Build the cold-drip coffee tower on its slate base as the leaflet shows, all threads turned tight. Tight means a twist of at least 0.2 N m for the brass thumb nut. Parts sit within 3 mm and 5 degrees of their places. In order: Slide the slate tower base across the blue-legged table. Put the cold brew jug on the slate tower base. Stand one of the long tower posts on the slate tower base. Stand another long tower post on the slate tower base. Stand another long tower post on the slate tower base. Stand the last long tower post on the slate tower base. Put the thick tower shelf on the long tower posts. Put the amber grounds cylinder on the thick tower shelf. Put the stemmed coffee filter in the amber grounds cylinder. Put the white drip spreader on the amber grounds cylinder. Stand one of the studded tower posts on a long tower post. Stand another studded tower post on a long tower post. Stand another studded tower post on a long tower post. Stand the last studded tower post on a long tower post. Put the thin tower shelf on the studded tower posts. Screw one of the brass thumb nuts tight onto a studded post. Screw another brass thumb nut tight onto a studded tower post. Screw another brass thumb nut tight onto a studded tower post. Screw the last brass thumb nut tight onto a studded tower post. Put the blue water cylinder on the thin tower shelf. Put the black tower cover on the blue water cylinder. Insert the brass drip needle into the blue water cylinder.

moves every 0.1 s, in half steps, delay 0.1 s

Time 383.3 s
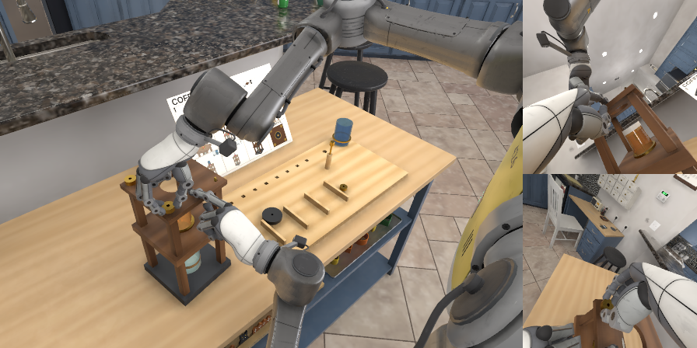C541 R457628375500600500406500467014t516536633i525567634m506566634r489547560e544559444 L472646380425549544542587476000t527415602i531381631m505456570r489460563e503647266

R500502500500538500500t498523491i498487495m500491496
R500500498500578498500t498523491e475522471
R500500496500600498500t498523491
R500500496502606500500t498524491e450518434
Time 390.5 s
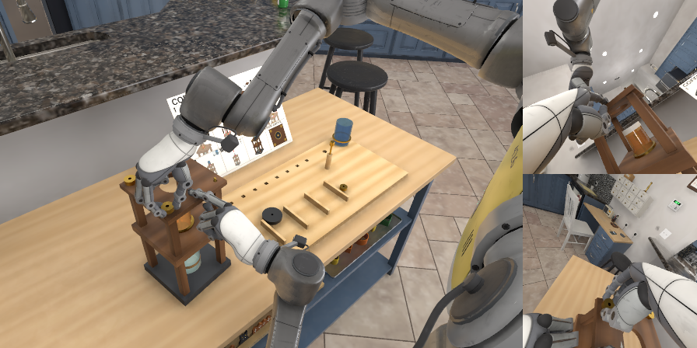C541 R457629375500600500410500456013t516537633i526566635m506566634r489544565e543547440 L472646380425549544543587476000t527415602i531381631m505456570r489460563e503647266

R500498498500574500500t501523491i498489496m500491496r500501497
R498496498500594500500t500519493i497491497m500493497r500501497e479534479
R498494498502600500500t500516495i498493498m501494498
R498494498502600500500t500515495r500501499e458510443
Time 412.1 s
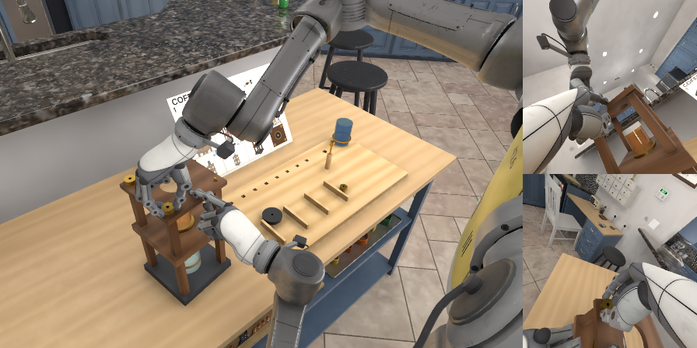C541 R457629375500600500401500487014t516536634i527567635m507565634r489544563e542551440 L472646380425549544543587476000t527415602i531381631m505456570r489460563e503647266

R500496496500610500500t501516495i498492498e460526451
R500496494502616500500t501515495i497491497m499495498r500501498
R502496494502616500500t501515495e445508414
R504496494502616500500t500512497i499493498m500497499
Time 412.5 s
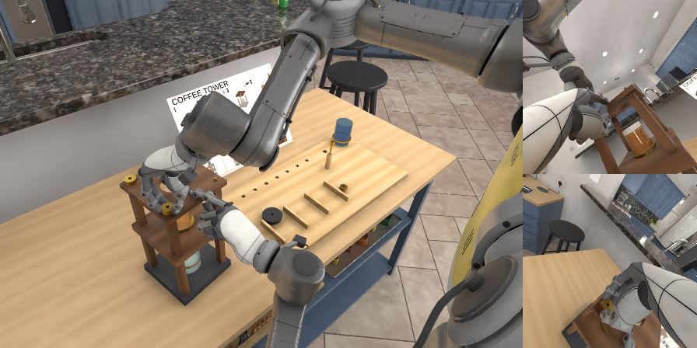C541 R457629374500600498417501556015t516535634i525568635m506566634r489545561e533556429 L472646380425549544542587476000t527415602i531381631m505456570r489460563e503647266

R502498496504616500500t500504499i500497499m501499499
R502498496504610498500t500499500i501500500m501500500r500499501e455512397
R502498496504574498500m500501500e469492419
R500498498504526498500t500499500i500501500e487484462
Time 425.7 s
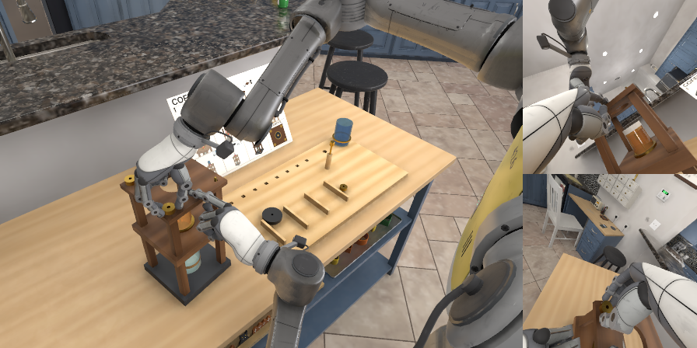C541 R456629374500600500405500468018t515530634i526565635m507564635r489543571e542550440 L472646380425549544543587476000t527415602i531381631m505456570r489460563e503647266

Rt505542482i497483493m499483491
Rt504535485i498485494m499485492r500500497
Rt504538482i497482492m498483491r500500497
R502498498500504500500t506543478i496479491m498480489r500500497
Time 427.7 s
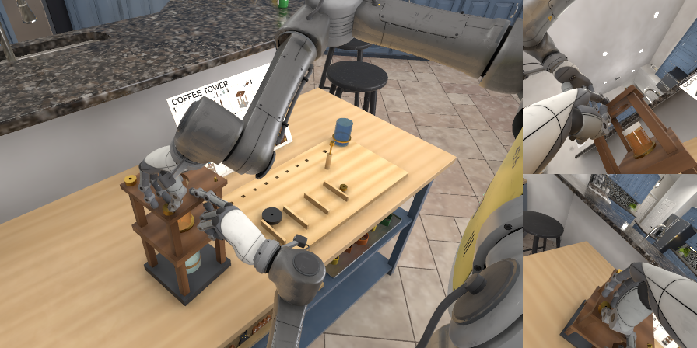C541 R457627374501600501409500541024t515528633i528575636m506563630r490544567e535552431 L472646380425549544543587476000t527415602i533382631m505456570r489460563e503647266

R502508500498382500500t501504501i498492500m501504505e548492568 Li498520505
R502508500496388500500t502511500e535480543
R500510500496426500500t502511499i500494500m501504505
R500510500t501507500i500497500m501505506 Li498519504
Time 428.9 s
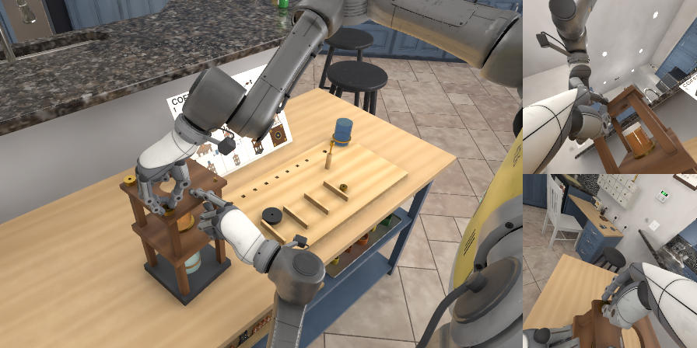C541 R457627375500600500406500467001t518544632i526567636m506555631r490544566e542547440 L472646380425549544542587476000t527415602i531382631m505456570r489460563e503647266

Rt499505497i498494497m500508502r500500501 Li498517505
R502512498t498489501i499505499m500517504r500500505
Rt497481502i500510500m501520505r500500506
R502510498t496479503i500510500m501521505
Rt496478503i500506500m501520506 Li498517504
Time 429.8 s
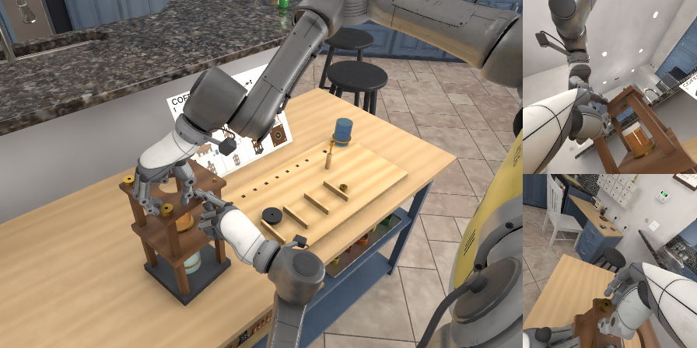C541 R457627375499600500406499467034t514522634i526577635m506569631r490544571e543547440 L472646380425549544543587476000t527415602i530382631m505456570r489460563e503647266

R498510500m501524508
Rt500501500m501525508 Li501517504
R498508500m501526508
R500492498m500494499
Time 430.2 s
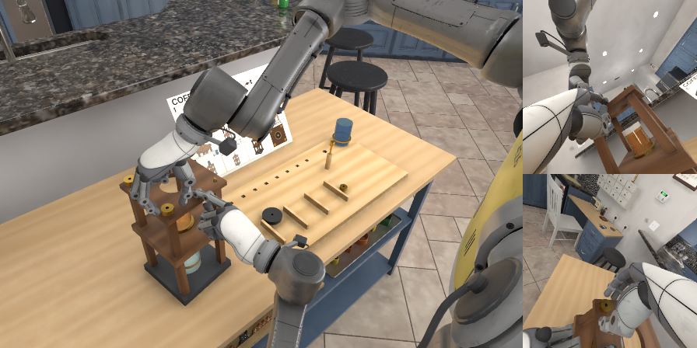C541 R457628375500600500405500467043t514524634i526576635m507592639r490544571e542548440 L472646380425549544543587476000t527415602i532381631m505456570r489460563e503647266

R504480498m500484497
R506480498m500485496
R504486500
Li497516505
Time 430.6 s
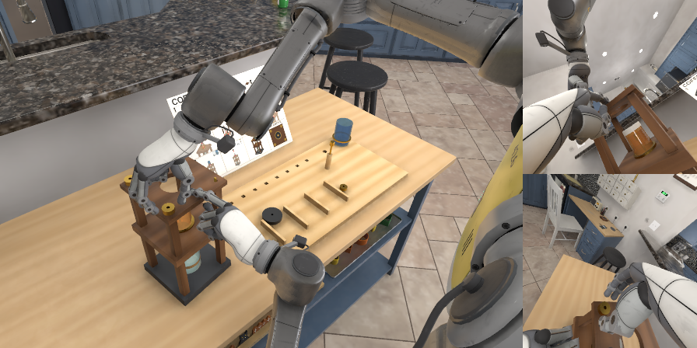C541 R457625374500600500406500467036t514525634i526576635m507578636r490544572e543545440 L472646380425549544543587476000t527415602i533382631m505456570r489460563e503647266

L500508500
L500510500
hold
hold
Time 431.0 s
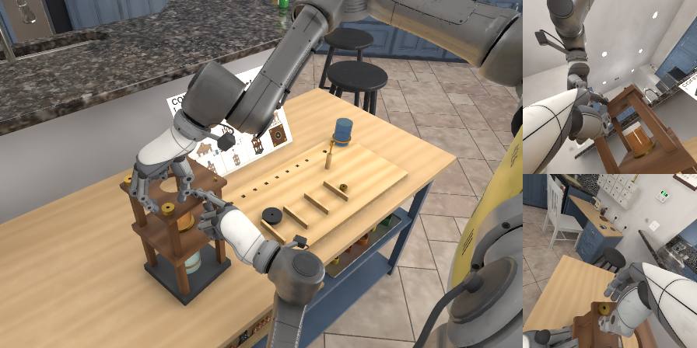C541 R457625374500600500406500467036t514525634i526576635m507577635r490544572e543545440 L472646380425549544542587476000t527415602i532381631m505456570r489460563e503647266

hold
Li497518505
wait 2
R500508500
R500516498 L498510498
R500520498
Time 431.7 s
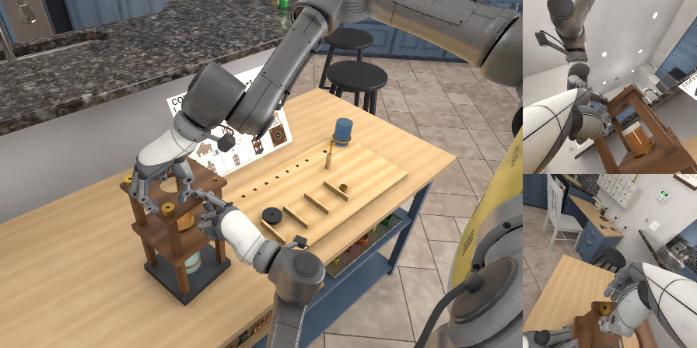C541 R457627374500600500406500467036t514525634i526576635m507577635r490544572e542546440 L472647380425549544542587476000t527415602i531380631m505456570r489460563e503647266

R500516500 Li498519505
R502510500
hold
hold
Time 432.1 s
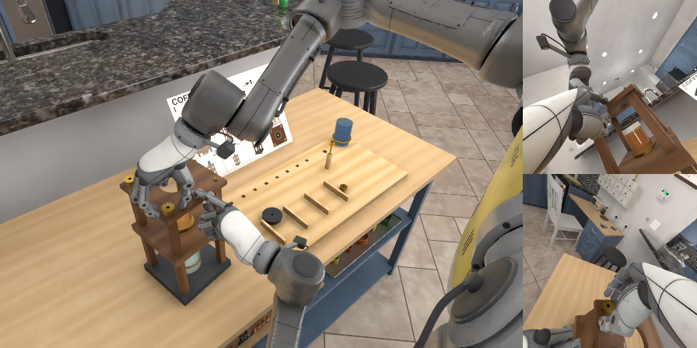C541 R457629374500600500406500467036t514525634i526576635m507577635r490544572e542549440 L472647380425549545542587476000t527415602i532380631m505456570r489460563e503647266

Ri500499500m500499500 Li497520504
Rt501504500i500496500m500495500
Rt501507500i500493500m500492500
Rt502510500i500490500m500490500 L500508500i497521505
Rt501505500i500495500m500496500
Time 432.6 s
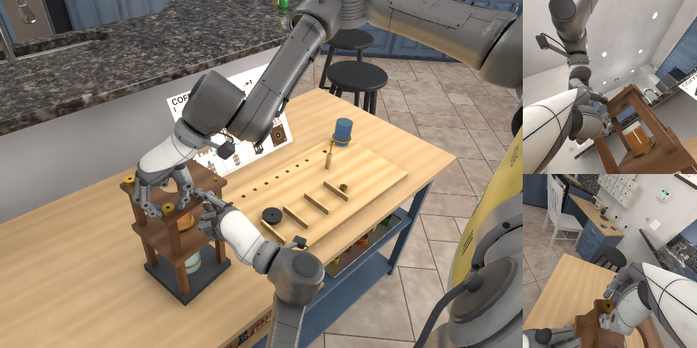C541 R457629374500600500406500467021t515531634i526569635m507569635r490544572e542549440 L472647380425549544542587476000t527415602i531380630m505456570r489460563e503647266

Rt501511497i499495499m499495498r500500499
Rt503527489i498489495m499489494r500500497 Li497522506
Rt505540480i497480492m499481491
Rt505540479i497479491m499481491r500500497
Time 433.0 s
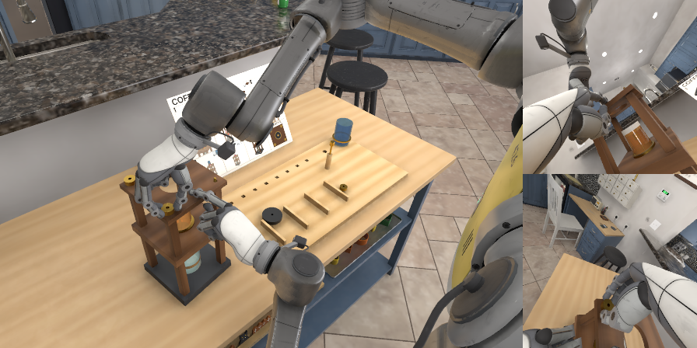C541 R457629374500600500406500467014t516536633i526567635m507566634r490544569e542549440 L472647380425549544542587476000t527415602i530380630m505456570r489460563e503647266

Rt505540479i496477491m499480491r500500497
Rt505540479r500500497
Rt505540479r500500497
Rt505541478m496480490r500500497 Li499522506
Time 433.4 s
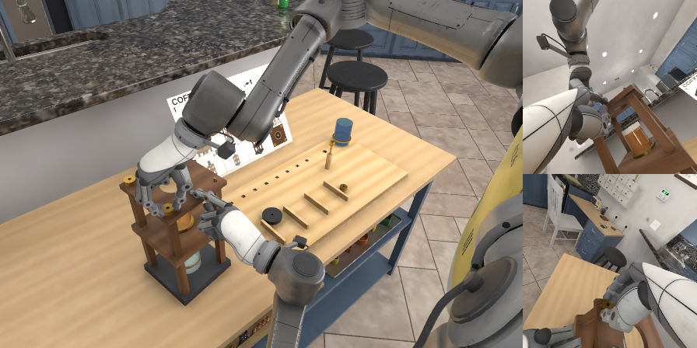C541 R457629374500600500406500467014t516536633i524567635m509566634r490544565e542549440 L472647380425548544542587476000t527415602i530381631m505456570r489460563e503647266

Rt505540479m496481490r500501497
R504498502t505540479i498478491r500501497
R504498506t504540479m499482491
R504498504500502500500t504540479r499501498
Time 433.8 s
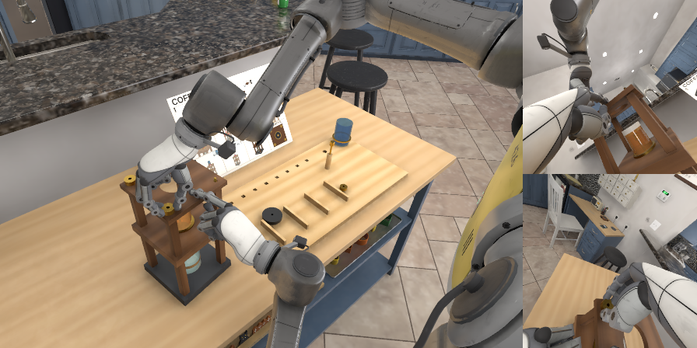C541 R457629375500600500406500467013t516537633i525567635m505565634r489545561e543549441 L472647380425548545542588476000t527415602i532381631m505456570r489460563e503647266

Rt504539480
R502498502t504539480i497477490r500501499
Rt503535483m502490495r500501499
R502498500500508500500t501527488i496480492m502495497 Li497522505
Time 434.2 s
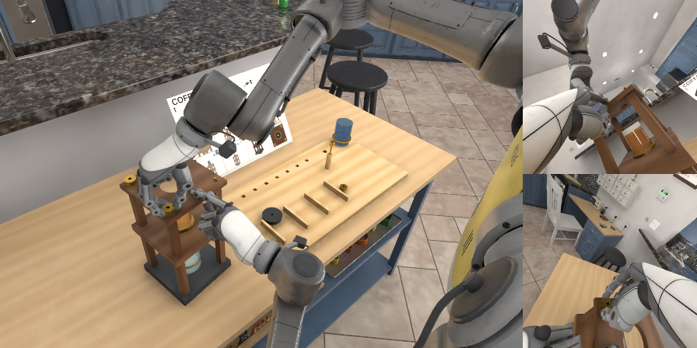C541 R457629375500600500405500468010t517538633i527569635m504560632r489546560e543549441 L472647380425548545542588476000t527415602i531381631m505456570r489460563e503647266

R502498498500546500500t500523490i496482493m502497498e490518492
R502496496500588498500t500526489i495480493m501495498 Li497523505
R500496494502610500500t501529486i496478491m501492496e458520447
R500496492502616500500t502534483i495475490m500490495 L498510498
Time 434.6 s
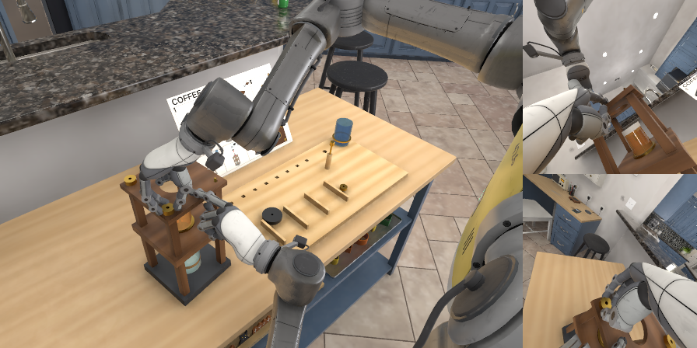C541 R457629375501600499402501519012t516537633i527568635m506563634r489547560e539553436 L472646380425548544542588476000t527415602i531381631m505456570r489460563e503647266

R500496494502616500500t502533484i495477490m500488494e445506412 L498508498
R502498496502616500500t501526489i495484494m500489495 Li498523505
R502498496504616500500t500509497i497495498m500497499
R504500496504610498500t500499500i499500500m500504502e455526399
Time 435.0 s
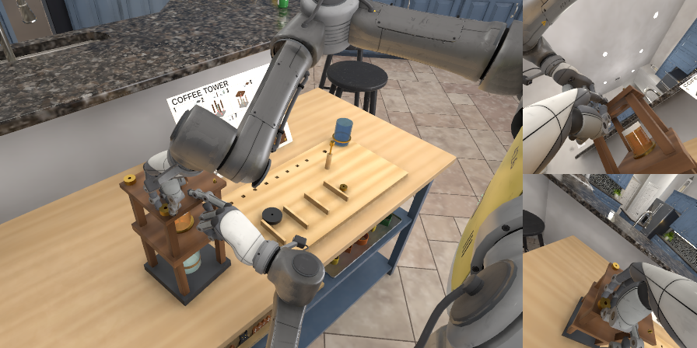C541 R458629374499600499457501590010t517538633i529570635m507559632r489547560e528556419 L471646380425549544543587477000t527415602i529381631m505456570r489460563e503647266

R500500496502570498500m500506502
R498500500502520498500t500499500i500499500m500505501 L502508500i500522504
R500500504502460500500i500500499m500503501 L502508502
R504498504502412500500t500498500i500503500m500505501
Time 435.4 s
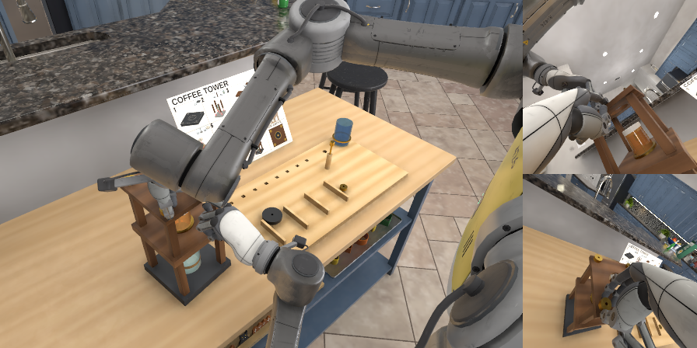C541 R457629374500600500465500594017t516534633i529569635m507566634r489547560e526557414 L471646380425549544543587476000t527415602i531382631m505456570r489460563e503647266

R506498504500390500500t499494500i499506500m500508501r500499503e539474585 Li499522505
R506498504500386500500t499492500i498504500m500509500r500497506 Li498522505
R502496502498384500500t499495501i498501500m500505501r501497507 L500508498
R500498502498384500500t500501501i498498500m500498500r500498509e555492584
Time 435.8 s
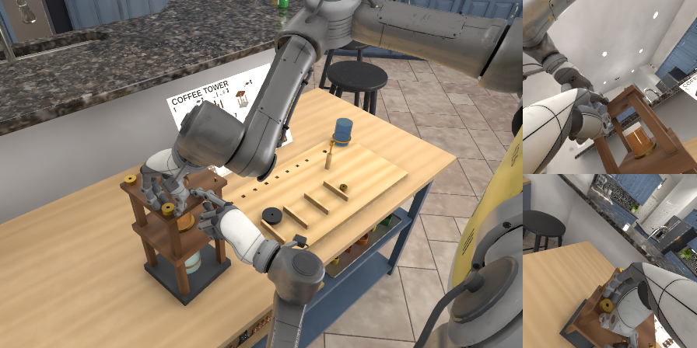C541 R457629374501600501408500539031t515527634i527574635m507575635r489544565e535553431 L472646380425549544542587476000t527415602i532383631m505456570r489460563e503647266

R500498504498384500500t501507500i499494500m500493500 Li497521505
R500496502496392500500t502510500i499491500m500490500e535472541
R500498502496430502500t501504500i500495500m500496500
Rt500499500i500499500m501500500 Li497520505
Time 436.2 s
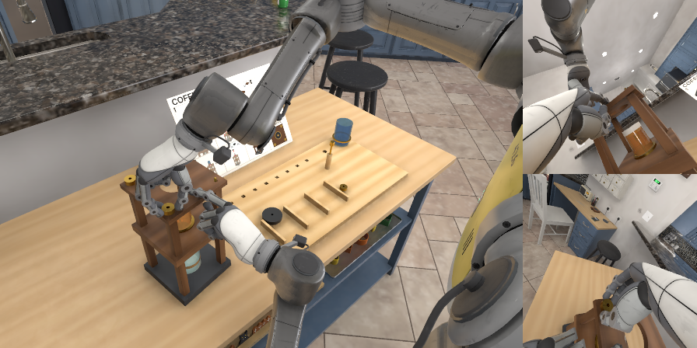C541 R457629375500600501405501467018t516533634i526568636m507567635r489543572e542549440 L472646380425549544542587476000t527415602i532383631m505456570r489460563e503647266

R502502500t501516495i499492497m500494497r500501498
R502502500498500500500t504532486i497484494m499485493r500500497
R502500500t506543477i496477490m498479489r500500497 Li497519505
Rt505541478m499481490r500500497
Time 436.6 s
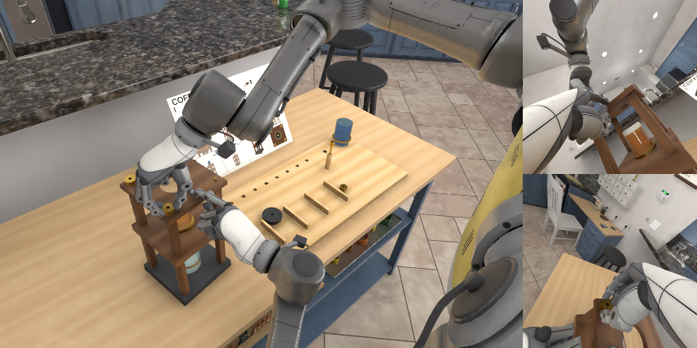C541 R457629375500600500406500467013t516537633i525568635m505565634r489543569e543549441 L472646380425549544542587476000t527415602i531382631m505456570r489460563e503647266

Rt505541478i497476490m500481490r500500497
Rt505539479i496473489m501486493r500500497
R502498496500504500500t504539479r500501497
R502498496500526500500t504538480m502492496r500501497 Li499519505
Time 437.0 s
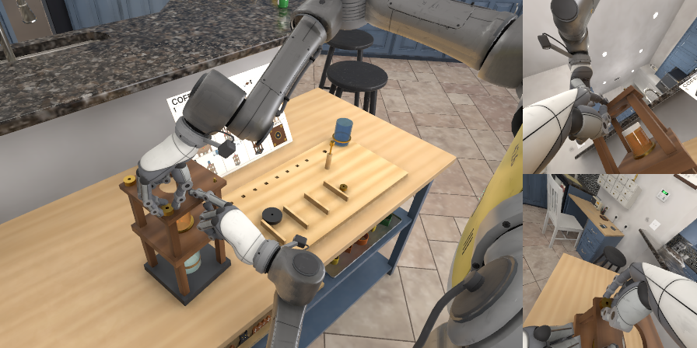C541 R457629375500600500405500468010t517538633i519571636m504558631r489544565e543549441 L472646380425549544542587476000t527415602i530382632m505456570r489460563e503647266

R502498496500550500500t503537481i502470488m502493497r500501497e486518486
R502498494500542500500t502532484i505470488m500494498r500501497 L500510500i500519504
R502500492500518500500t500527486i502473490m500495498 Li501519504
Rt502525488i499478492m500497499r500501498
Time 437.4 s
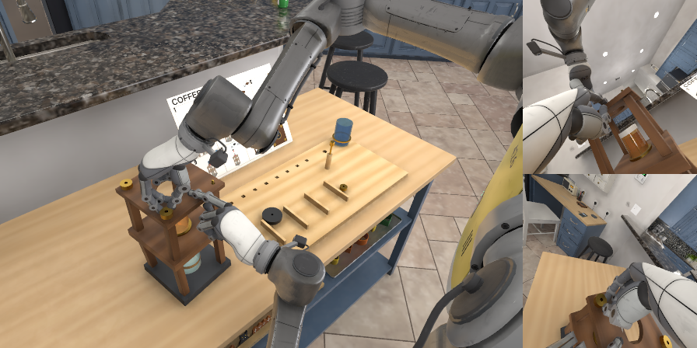C541 R457629376500600500400500493000t520555627i522560633m505548627r489545561e542552440 L472646380425548544542588477000t527415602i528381631m505456570r489460563e503647266

Rt500510496i501489496m501502502r500501499 Li502519505
Rt499503500i498492498m500504504r500501499 Li502519505
Rt498499501i499494499m500506504r500500501 Li502519505
R504498490t496486504i500504500m501514504r500498505
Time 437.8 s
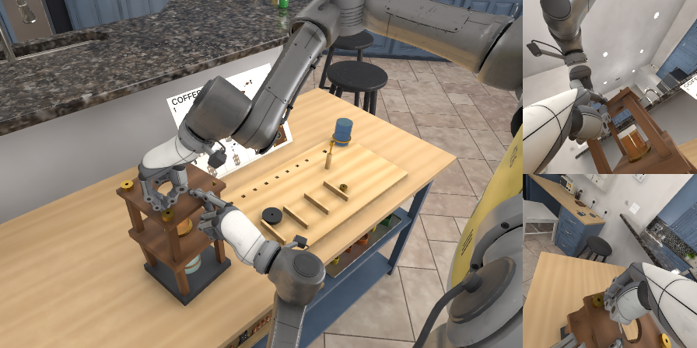C541 R457629376500600500400500493000t520555628i525560635m506551630r489546560e541552440 L472646380424548545542588477000t527415601i530381631m505456570r489460563e503647266

R504498492t495474506i501514501m501519504r501497508 Lt500500501i501520505
Rt495471506i501515501m501520504r500499506 Li501520505
Rt495470505i500511501m500514502r500499506
Rr500500504
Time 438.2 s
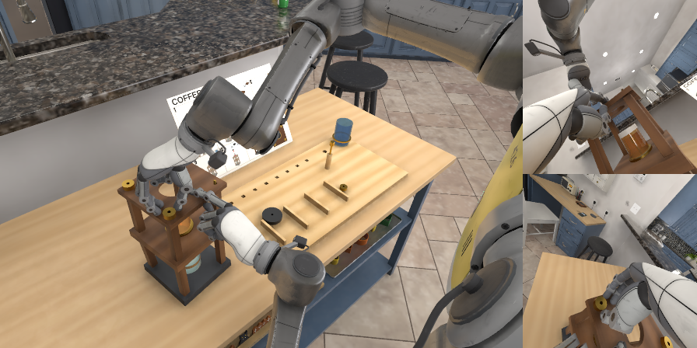C541 R457629374500600500400500493036t514524634i526576636m507575635r489543570e541552439 L472646380425548545542587476000t527415602i535381631m505456570r489460563e503647266

Rt499497500
Rt500503500
hold
Li496520505
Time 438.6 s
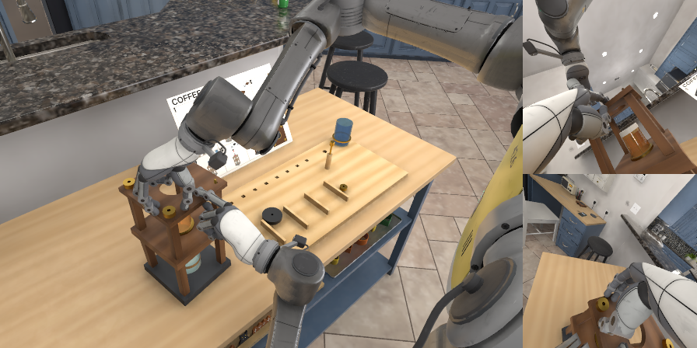C541 R457629375500600500400500493036t514524634i525576636m507577635r489544571e541552439 L472646380425549544542587476000t527415602i535381631m505456570r489460563e503647266

hold
R500498500 Li495521506
R500486498 Li495521506
R502470498500498500500 Li494521506
R502468498500490500500
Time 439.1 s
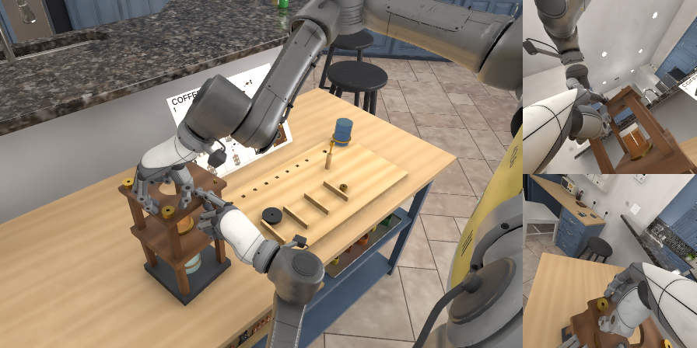C541 R457625374500600500400500491036t514525634i525576636m507577635r489544571e541550439 L472646380425549544543587476000t527415602i532380631m505456570r489460563e503647266

R502480496500478500500 Li495521505
R502492494500472500500
R502498496500472500500
R500498498500478500500 Li497522505
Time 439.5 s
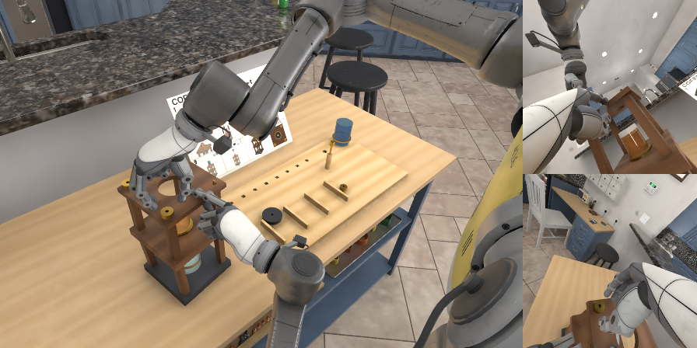C541 R457623374500600500404500473036t514525634i525576636m507577635r489544571e543547440 L472646380425549544542587476000t527415602i531380631m505456570r489460563e503647266

R500498498500486500500
R502500498500492500500
hold
Li497522505
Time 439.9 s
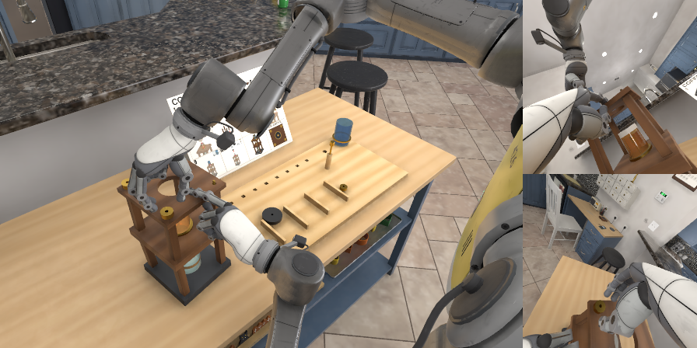C541 R457623373500600500405500468036t514525634i525576636m507577635r489544571e543546440 L472646380425549544542587476000t527415602i530381631m505456570r489460563e503647266

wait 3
Li498523505
L500508498t500500499
hold
hold
R502500498
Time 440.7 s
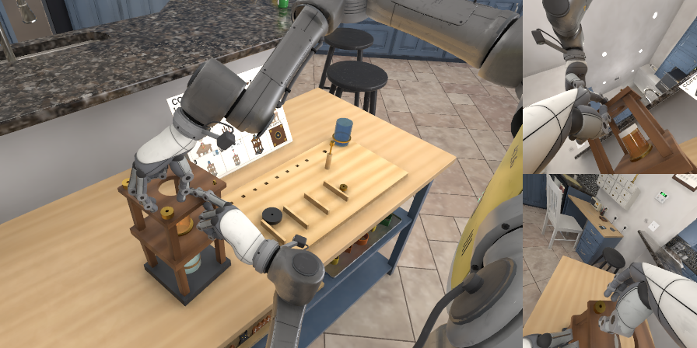C541 R457623373500600500405500468036t514525634i525576636m507577635r489544571e543546440 L472646380425549544542587476000t527415601i531381631m505456570r489460563e503647266

R502510490 Lt500500501
R501520484 L500508498
R500526488e490516492
R500524496 L500508498
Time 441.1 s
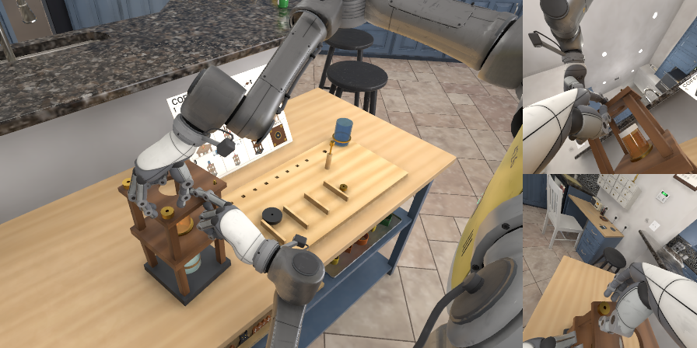C541 R457627371500600500405500468036t514525634i525576636m507577635r489544571e541548439 L472646380425549544542587476000t527415602i531382631m505456570r489460563e503647266

R500514500 Li496522505
hold
hold
Rt501504500i500495500m500497500
Rt501507500i500492500m500493500
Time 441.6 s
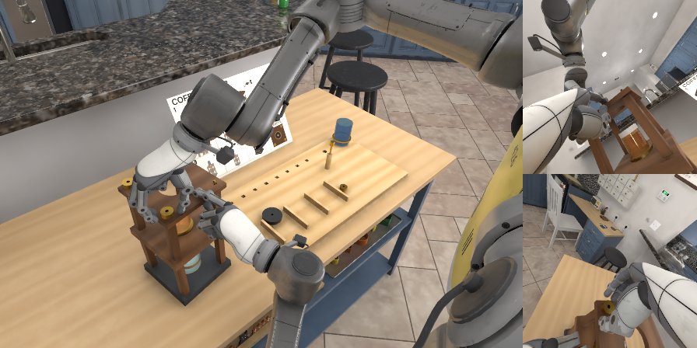C541 R457629371500600500405500468035t514525634i525576636m507577635r489544571e541550439 L472646380425549544542587476000t527415602i531382631m505456570r489460563e503647266

R502500500t502510500i500490500m500490500
Rt502511500m500489500 Li497521505
Rt501505500i500494500m500495500
Rt500501499i500497499m500499499 Li498521505
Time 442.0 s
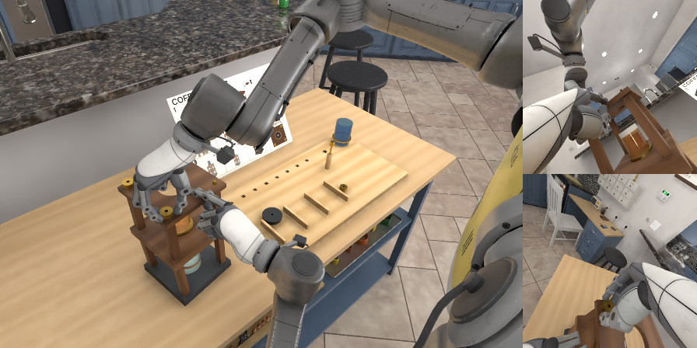C541 R457629371500600500405500468018t516533635i526567636m507567636r489544571e541549439 L472646380425549544543587476000t527415602i530382631m505456570r489460563e503647266

Rt502517494i499490497m500492496r500500498
Rt503531488i497485494m499486493r500500497
Rt504535485i497483493m499484492r500500497
Rt503531487i497485494m499486493r500500497
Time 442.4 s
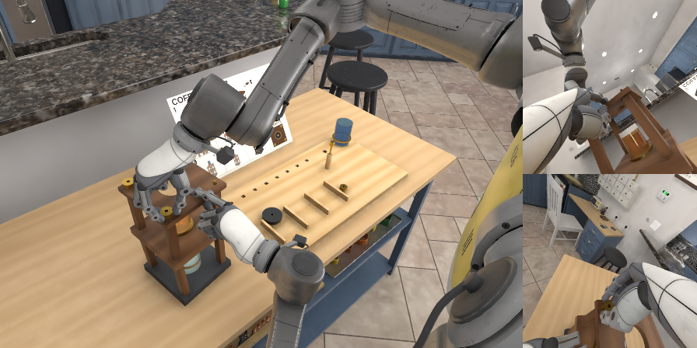C541 R457629371500600500405500468014t516534634i526564635m506566635r489544568e541550439 L472646380425549544543587476000t527415602i531382631m505456570r489460563e503647266

Rt504532487i497484494m500484493r500500497
Rt503531487r500500497
Rt503530487i497486494r500500497
R502500502t503528488i497487495m499485493r500501497
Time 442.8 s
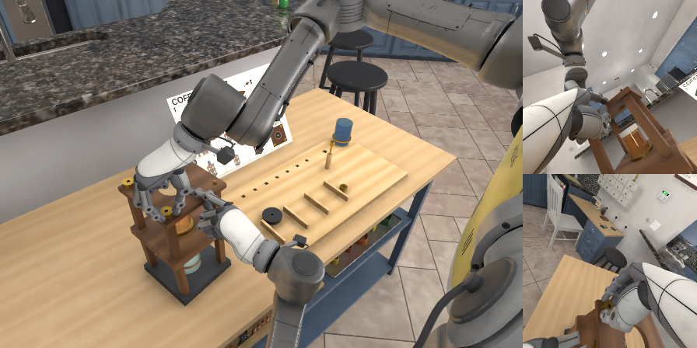C541 R457629371500600500405500468014t516535634i526563635m507567635r489544565e541550439 L472646380425549544543587476000t527415602i531382631m505456570r489460563e503647266

R502500506t503527490i497488496m499486494r500501497
R504500510t502526491
R504500512t502524492i497489496m499487495r500501498
R504500512t503526490i497487495m499486494
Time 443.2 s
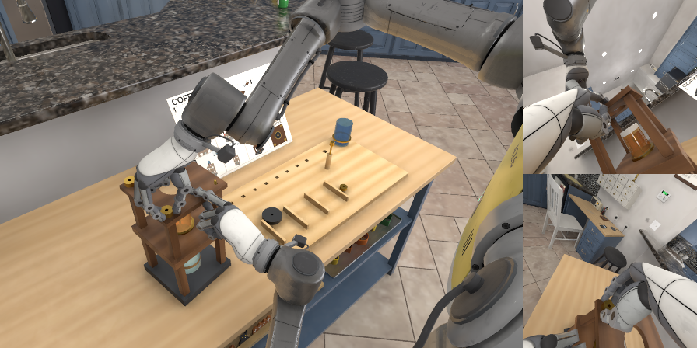C541 R457629373500600500405500468014t516535634i527564636m507567635r489545562e542550440 L472646380425549544542587475000t527415602i532382631m505456570r489460563e503647266

R504498510t502524491i497488495m499487494r500501499
R504498508t502520493i497490496m499488495r500501499 Li496520505
Rt502521493i497489496 Li495520505
R502498504500500500500t502525490i497487495m500486493
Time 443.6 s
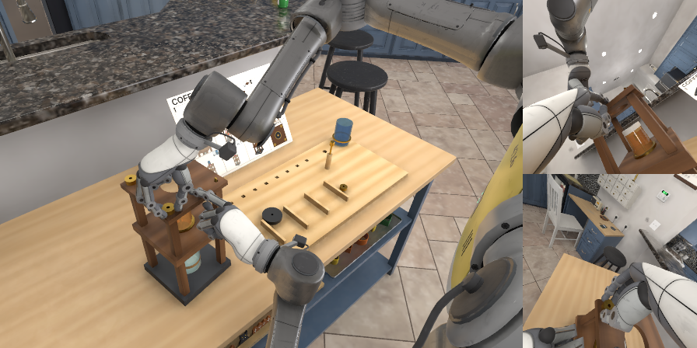C541 R457629374500600500405500467014t516535634i526564635m506567636r489546560e543550441 L472646380425549544542587475000t527415602i532382631m505456570r489460563e503647266

Rt503529488i496484494m500484492
Rt503531487m499482492
R502498502500526500500t504534485i496481493m499481491
R500496502500570498500t504534485m499480491 Li496519505
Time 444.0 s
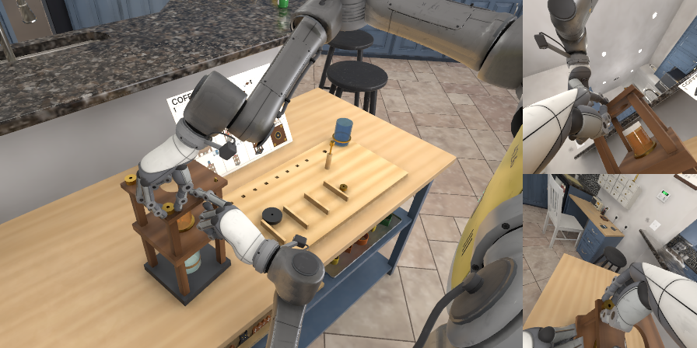C541 R457629374500600500402500480013t516536634i527563635m507567635r489546560e542551441 L472646380425549544542587475000t527415602i531382631m505456570r489460563e503647266

R500496502500602500500t504533486i496482493e467524461
R500496502502614500500t503530487i496487495m499482492
R502496500502616500500t502527489i498493497m500482492e447510420
R504498500502616500500t500517493m499483492
